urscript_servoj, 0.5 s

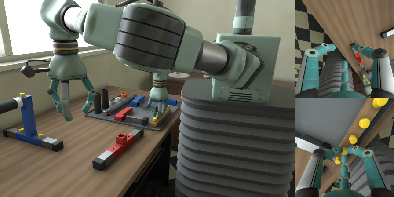R joints 75 40 -91 133 -142 110 66, 346 -147 850, 0 0 -100, -99 14 0, 10, tips 0 -14 144, 11 7 144, -11 6 144. L joints 118 62 -107 98 -116 118 -13, 467 392 1061, 0 0 -100, 99 -14 0, 56, tips 0 37 146, 31 -18 146, -31 -18 146. Torso joints 352. Base. Camera 132 866 1280, 24 -92 -32, -96 -26 2
servoj([1.3018, 0.6924, -1.5931, 2.3252, -2.4791, 1.9113, 1.1606]) # right
rq_move(236) # right
set_thumb([0.000, -0.014, 0.144]) # right
set_index([0.011, 0.007, 0.144]) # right
set_middle([-0.011, 0.006, 0.144]) # right
servoj([2.0578, 1.0797, -1.8599, 1.7082, -2.0258, 2.0637, -0.2284]) # left
rq_move(154) # left
set_thumb([0.000, 0.037, 0.146]) # left
set_index([0.031, -0.018, 0.146]) # left
set_middle([-0.031, -0.018, 0.146]) # left
set_torso([0.352])
set_base([0.000, 0.000, 0.0000])

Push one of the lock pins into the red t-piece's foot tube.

servoj([1.4410, 0.5919, -1.5147, 2.2722, -2.3295, 1.9921, 1.0926]) # right
rq_move(213) # right
set_thumb([0.000, 0.012, 0.127]) # right
set_index([-0.021, -0.012, 0.115]) # right
set_middle([0.021, -0.011, 0.116]) # right
servoj([2.0573, 1.0795, -1.8601, 1.7070, -2.0257, 2.0632, -0.2292]) # left
set_base([0.000, 0.000, 0.0002])
